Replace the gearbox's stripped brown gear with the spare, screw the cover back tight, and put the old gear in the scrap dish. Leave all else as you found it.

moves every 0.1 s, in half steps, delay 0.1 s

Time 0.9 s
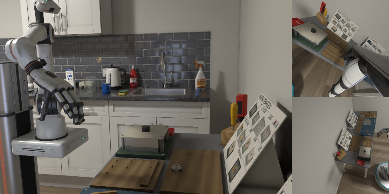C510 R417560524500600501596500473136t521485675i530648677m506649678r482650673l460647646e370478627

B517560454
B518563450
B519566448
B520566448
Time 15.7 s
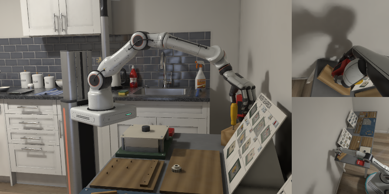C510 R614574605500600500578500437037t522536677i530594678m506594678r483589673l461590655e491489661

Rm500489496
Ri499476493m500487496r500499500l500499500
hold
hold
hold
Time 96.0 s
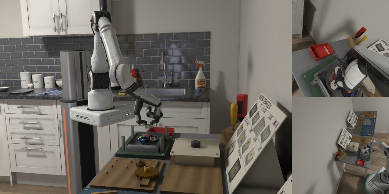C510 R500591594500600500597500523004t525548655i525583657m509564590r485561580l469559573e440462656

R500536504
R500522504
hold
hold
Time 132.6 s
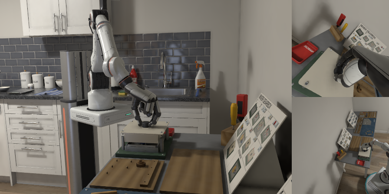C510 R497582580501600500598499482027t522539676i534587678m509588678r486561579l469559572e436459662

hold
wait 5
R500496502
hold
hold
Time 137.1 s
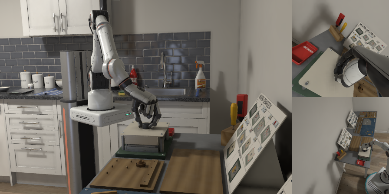C510 R498584580502600502598498481027t522539676i534587678m509588678r486561579l469559572e436460660

hold
R500494502
hold
hold
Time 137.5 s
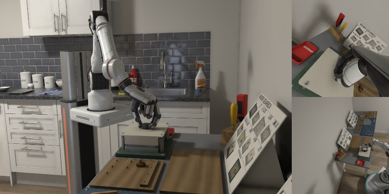C510 R497584580502600502598498481027t522539676i534587678m509588678r486561579l469559572e436460660

R498494502
R498494502500498500500
hold
R498494502
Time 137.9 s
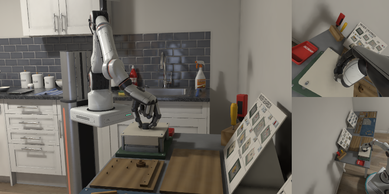C510 R497584580502600502598498481027t522539676i534587678m509588678r486561579l469559572e436460660

hold
hold
hold
hold
hold
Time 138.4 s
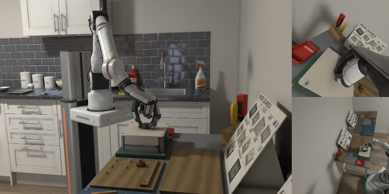C510 R497584580502600502598499482027t522539676i534587678m509588678r486561579l469559572e436460660

R498496502
hold
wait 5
R498496502
R498500502
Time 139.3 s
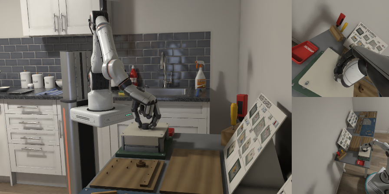C510 R497584580502600502598499482027t522539676i534587678m509588678r486561579l469559572e436460660

R500502502e500508502
hold
hold
hold
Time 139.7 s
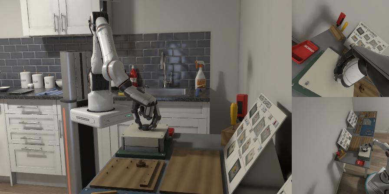C510 R497585580502600502598499482027t522539676i534587678m509588678r486561579l469559572e436462660

hold
R498498502498500500500
R496502504496500500500
R498504504
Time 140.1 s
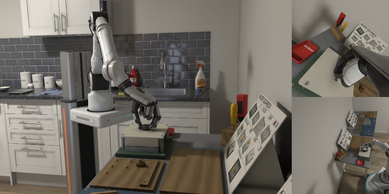C510 R497585580502600501598498482027t522539676i534587678m509588678r486561579l469559572e436462660

R498504504
hold
R498498502
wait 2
R500500502t503520495i498489497m500490496
Rt500499500i500499500m500499500
Ri500501500m500501500
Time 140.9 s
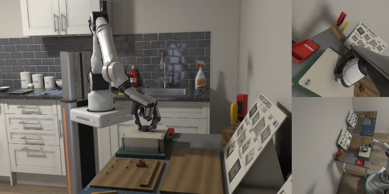C510 R497587580502600501598498482027t523539676i534587678m509588678r486561579l469559572e436462660

R498494502t500499500i500502500m500502500
R498472502t500499500i500502500m500502500
R498446500t500498500i500502500m500502500
R500432502t499493499i500509499m500509499r500498505l501498504
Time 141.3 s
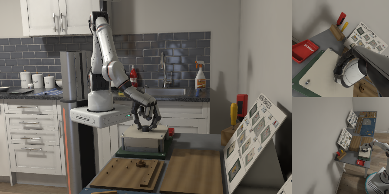C510 R497584580502600501598498482033t523536677i534590679m509591679r486561579l469559572e436461661

R500434502t499489500i500514500m500514500l500498504
R500458502t499487500i500517500m500516500r500497510l501498508
Rt500493500m500511500l501498506
Rt500497500r500500505l500500504
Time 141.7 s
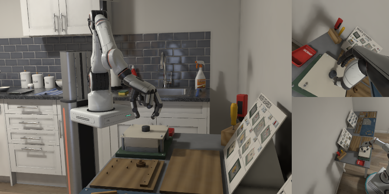C510 R497572580502600500598498482057t521526676i534604678m509604678r486558585l469557577e434459668

Rr500500503l500500502
Rr500500503l500500502
Rt500496501i499506501m500502500r500499503l501499502
Rt500485502i498515502m499512501r499497519l502496508
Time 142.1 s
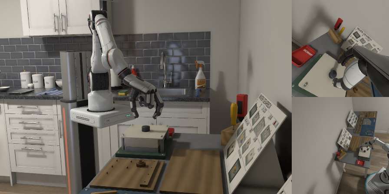C510 R497572580502600501598498482066t521523676i534610678m509610678r486558592l469556582e434459667

Rt500474502i497528501m498526502r497513555l502499537
Rt500470499i497528499m497530501r493562576l496532566
Rt500477496m497526498r496591557l487580557
Ri499511497r499566524l489583525
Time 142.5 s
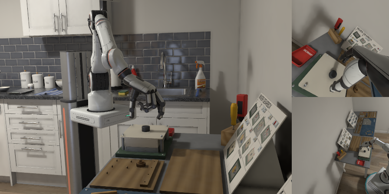C510 R497572580502600501598498482118t521497678i531638680m507635680r483572651l471556625e434459667

Rr503530500l496551498
Rm500502500r501513498l501520493
Rr500511498
Rl500506497
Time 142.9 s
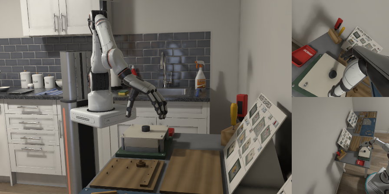C510 R497572580502600501598498482136t521485675i530648677m505649678r483643674l461639650e434459667

Rl499505498
hold
hold
hold
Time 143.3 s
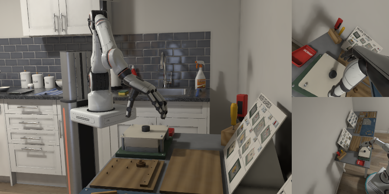C510 R497572580502600501598498482136t521484675i530649677m505649678r482650673l460646646e434459667

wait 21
B500501499
B500506493
B500514483
B499523472
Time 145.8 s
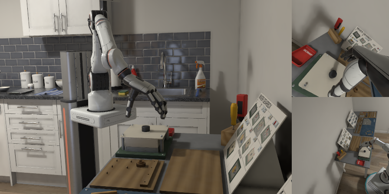C510 R496572580502600501598498481136t521484675i530649677m506649678r482650673l461645647e434459668

B499531462
B500539453
R500498502 B501546444
B501552436
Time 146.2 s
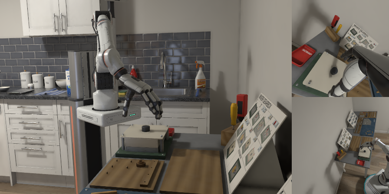C510 R491572581502600501595498470136t521484675i530649677m506649678r482650673l461645647e439459675

B501556432
B501560427
B502564422
B502565420
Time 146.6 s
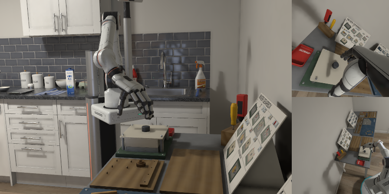C510 R483572585502600500587498451136t521484675i530649677m506649678r482650673l461645647e451459688

B502565420
B502563423
B502562424
B501557429
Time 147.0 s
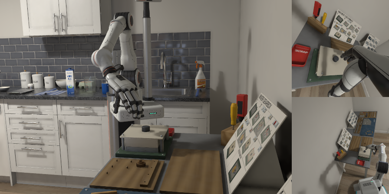C510 R474572592502600499573498432136t521484675i530649677m506649678r482650673l461645647e468459699

B501552435
B501547442
B500541451
B499534459
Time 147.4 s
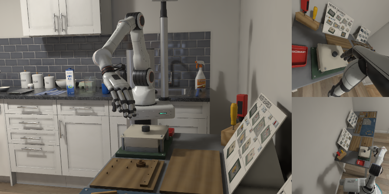C510 R469572599502600499558498419136t521484675i530649677m506649678r482650673l461645647e483459705

B499525469
B500516480
B500507490
hold
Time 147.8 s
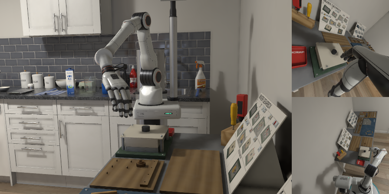C510 R466572603502600499550498414136t521484675i530649677m506649678r482650673l461645647e491459707

hold
hold
hold
hold
hold
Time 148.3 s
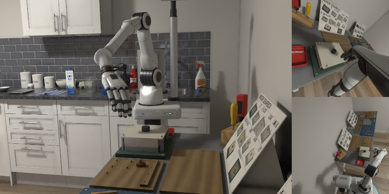C510 R466572603502600499550498413136t521484675i530649677m506649678r482650673l461645647e491459707

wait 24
R526494501t500507502i500495501m500498500r500498500l500498501
R556488500502498502500t500512502i500491501m500493500r500493500l500496502
R585484499m500488500r500488500l500495502
R597482499502498502500i500495500m500490500r500490500l500497502
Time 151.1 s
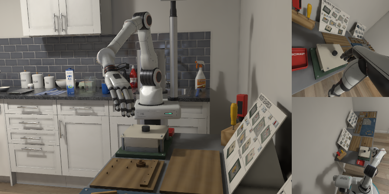C510 R471571603501600500550499414133t521490676i530643678m506647678r482647673l461641649e494458709

R605480500502498502500i500496500m500495500r500495500
R605478500502496502500t500503500m500501500
R607478500502496500500t500510501i500495501m500499500
R605480500502498500500t500499500i499500500
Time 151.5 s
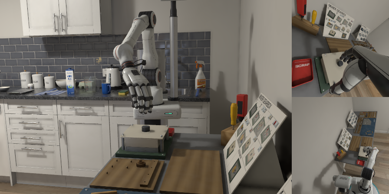C510 R493567602498600501552502414118t521497677i530636678m506637678r482638673l461638651e500457716

R607480500502498500500t500497500i500501500
R607478498502496500500
R603480497502496500500
R605480498502496500500
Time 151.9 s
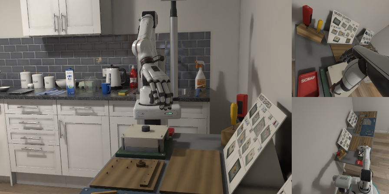C510 R516563602496600504553505415117t521497677i530636678m506636678r482638673l461638651e503456720

R605478498502496500500
R603478499502498500500
R605480500502498498500
R605480498502496498500
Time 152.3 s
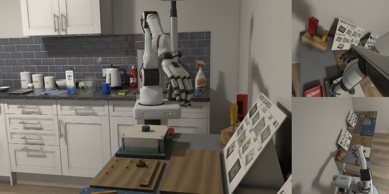C510 R540559601494600506555508417118t521497677i530636678m506636678r482638673l461638651e505456719

R603480497502496500500
R605478498502498500500
R605478500502498500500
R605480498502496500500
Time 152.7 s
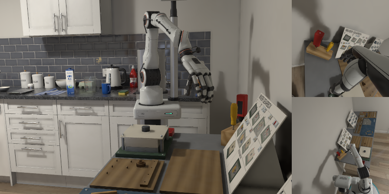C510 R563555601493599508556511418118t521497677i530636678m506636678r482638673l461638651e509457713

R605480498508490505500r500499500
R607480496515486510500
R605480494517484512500
R601482495519484512500
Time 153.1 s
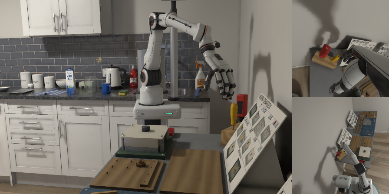C510 R586550601486598514560519422118t521497677i530636678m506636678r482637673l461638651e518461702

R591482496517484512500
R581484495515486510500
R573484496513488509500
R563486497511490507500
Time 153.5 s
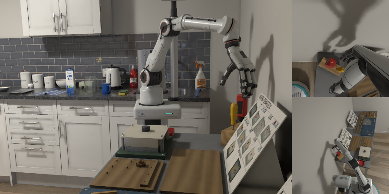C510 R606547600474594524565535433118t521497677i530636678m506636678r482637673l461638651e534472686

R544490499508492505500
R520494500
hold
R496496502500500498500
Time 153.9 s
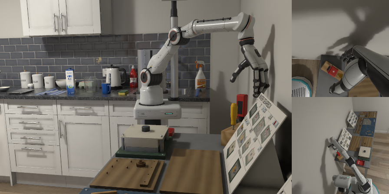C510 R616545600468590528567543439118t521497677i530636678m506636678r482637673l461638651e544483678

hold
hold
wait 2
R496496504
R494496503
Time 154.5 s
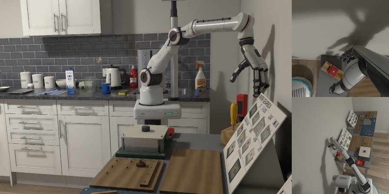C510 R616545600468591528567542440118t521497677i530636678m506636678r482637673l461638651e544483677

hold
hold
hold
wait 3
R495522506
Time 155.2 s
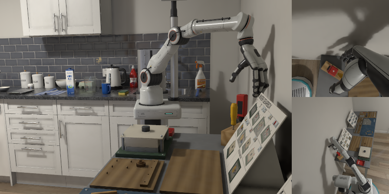C510 R616545600468591528567542439118t521497677i530636678m506636678r482637673l461638651e544483678

R491548507500502500500
R487574511500504500500
R485582510500504500500
R487580511500504500500
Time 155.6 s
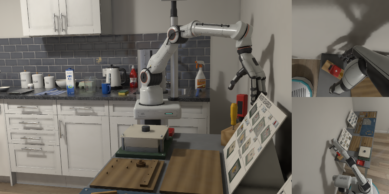C510 R614557601468590529566543439118t521497677i530636678m506636678r482637673l461638651e543481679

R487572511498504498500
R484560514
R484544516
R482528516
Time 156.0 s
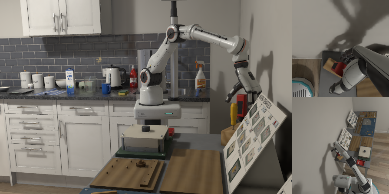C510 R612572603469590530565543437118t521497677i530636678m506636678r482637673l461638651e541479680

R480514518
R480506520
R482504520
R486502515
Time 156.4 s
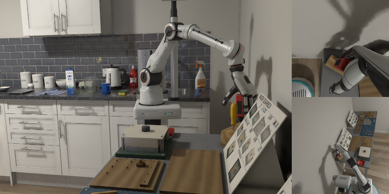C510 R608576607470591529566542437119t521497677i530639678m506636678r482637673l461638651e539476683

R493502507i500497501
R504496496
R509494491i500498500
R511490489i500499500
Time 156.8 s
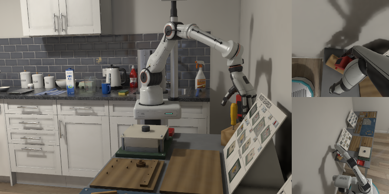C510 R608576607470591529565542437118t521497677i530636679m506636678r482637673l461638651e538475684

R511488489
Ri500501500
R500496500
hold
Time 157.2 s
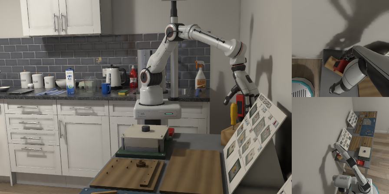C510 R610575605470591529565542437118t521497677i530636678m506636678r482637673l461638651e540478682

hold
R502492498t500501500i500499500m500497500r500497500l500502499
R506486497496500498500t500503500i500497500m500495500r500495500l500501500
R506488499493500493500i500497500m500495500r500495500
R502494504489500489500t500503500i500497500m500495500r500495500
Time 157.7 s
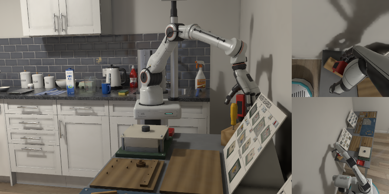C510 R611573604471592528566540437113t521499677i530634678m506633678r482633673l461640650e540478682

R499496506487500487500t500503500i500497500m500495500r500495500l500495502
R501496508486500484500i500497500m500495500r500495500l500495502
R503498508484502484500t500502500i500497500m500495500r500495500l499495502
R501498508482502484500t500502500i500497500m500495500r500495500l499494502
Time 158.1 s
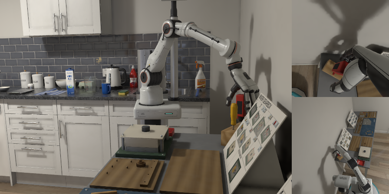C510 R613573605480596519570527433105t521502677i530630678m506627678r482627673l462630654e536472687

R501498510484500482500t500502500i500497500m500495500r500495500l499494501
R503498510484500482500t500502500i500497500m500495500r500495500l500497500
R503500508486500484500t500502500i500497500m500495500r500495500
R503500508487500487500t500502500i500496500m500495500r500495500
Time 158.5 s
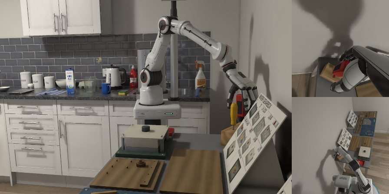C510 R615573605493600507572510431097t521505677i530627678m506620678r482621673l462619657e531467694

R499500506491500491500t500502500m500495500r500495500
R500498504493500493500t500502500i500496500m500495500r500495500
R500498502t500503500i500496500m500495500r500495500l498510497
Ri500496500m500495500r500495500
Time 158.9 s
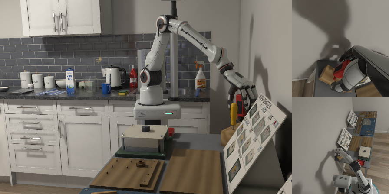C510 R615573606499600500572500431089t521507677i530622678m506614678r483614673l462619657e528465697

Rt500503500i500496500m500495500r500495500
Rt500503500i500496500m500495500r500495500
Rt500503500i500496500m500495500r500495500
Rt500504500i500496500m500495500r500495500
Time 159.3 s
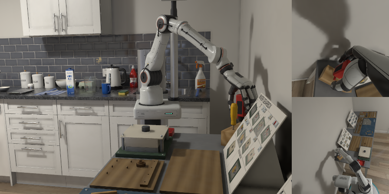C510 R615573606500600500572500431080t521511677i530617678m506608678r483608673l461624656e528465697

Rt500504500i500495500m500495500r500495500
Rt500504500i500495500m500495500r500495500
Rt500504500i500495500m500495500r500495500
Rt500505500i500495500m500495500r500495500
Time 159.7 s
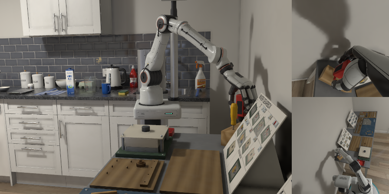C510 R615573606499600500572500431070t521515677i529611678m506601678r483602673l461624656e528465697

Rt500505500i500494500m500495500r500495500
Rt500505500i500494500m500495500r500495500
Rt500506500i500494500m500499500r500495500
Rt500506500i500494500r500495500
